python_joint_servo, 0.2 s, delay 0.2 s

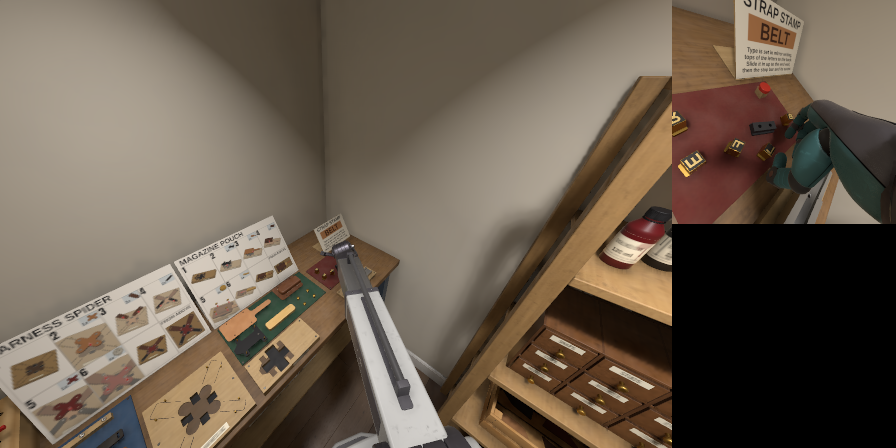R joints 8 83 144 -20 -50 36, 765 -130 849, 1 1 -100, 82 -57 0, 10, tips 18 27 104, 18 68 105, 6 36 86, -9 32 78, -19 32 71. Torso joints 630. Base. Camera 39 144 1628, 79 -25 -56, -30 -95 0
arm.servo_j([0.132, 1.441, 0.144, -0.350, -0.876, 0.629])
arm.gripper.move(0.010)
arm.move_thumb(0.018, 0.027, 0.104)
arm.move_index(0.018, 0.068, 0.105)
arm.move_middle(0.006, 0.036, 0.086)
arm.move_ring(-0.009, 0.032, 0.078)
arm.move_little(-0.019, 0.032, 0.071)
torso.move(0.630)
base.move(0.000, 0.000, 0.000)

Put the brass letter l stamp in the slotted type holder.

arm.servo_j([0.116, 1.446, 0.148, -0.423, -0.921, 0.751])
arm.move_index(0.018, 0.069, 0.105)
arm.move_middle(0.006, 0.036, 0.087)
arm.move_little(-0.018, 0.032, 0.070)
